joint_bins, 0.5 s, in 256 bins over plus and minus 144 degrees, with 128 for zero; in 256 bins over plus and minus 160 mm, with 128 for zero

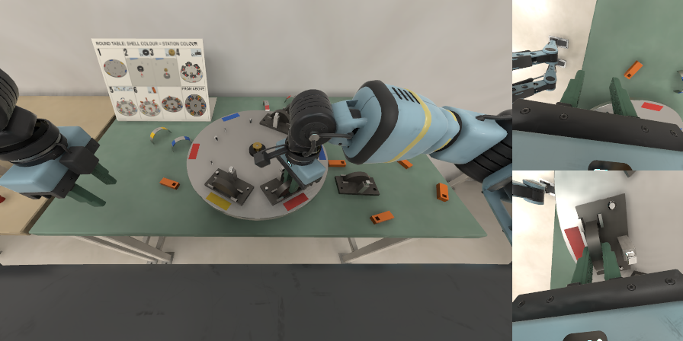R joints 109 30 -86 116 -94 93 146, 416 -91 927, 0 0 -100, 87 49 0, 16. L joints 132 74 -94 134 101 -95 -27, 354 313 1008, 1 1 -100, 100 4 1, 40. Torso joints 417. Base. Head 0 54. Camera 182 0 1314, 59 0 -81, 0 -100 0

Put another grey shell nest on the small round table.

128 128 128 128 128 128 128 68 128 128 128 128 128 128 128 93 128 128 128 128 128 128
